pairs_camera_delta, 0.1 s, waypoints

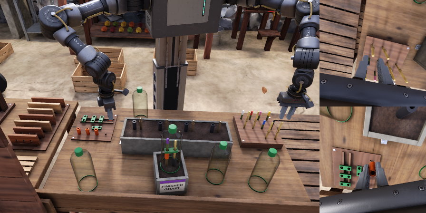R -235 44 1155, -1 78 63, 35 59 -73, 15. L 566 44 1100, -2 78 63, -100 -4 2, 23. Base. Camera 1689, 2 -77 -63

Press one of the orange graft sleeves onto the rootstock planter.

R: position x=+72 y=-24 z=-33 rotation rx=-0.1 ry=+7.7 rz=+6.8 grip=-15 | L: position x=+1 y=+1 z=+0 rotation rx=+0.4 ry=-0.2 rz=-0.2 | base forward=-1 left=+0 turn_left=+0.0
